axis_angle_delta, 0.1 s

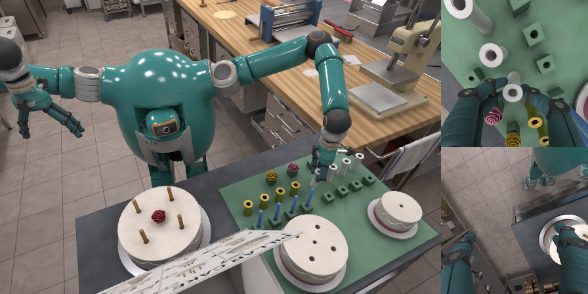R 261 -278 297, 0 0 -100, 0 100 0, 126, tips 0 -75 146, 12 74 147, -12 74 147. L 308 527 72, 0 1 -100, 98 -20 -1, 17, tips 0 17 146, 12 -19 147, -12 -16 147. Base. Camera 854 168 786, -71 4 -71, 8 100 -2

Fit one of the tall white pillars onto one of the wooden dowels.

right position: 0.0 0.0 0.0
left position: 0.0 0.0 0.2; gripper: 0.3; thumb: 0.0 -0.8 -0.3; index: 0.0 0.7 -0.2; middle: 0.0 0.6 -0.2
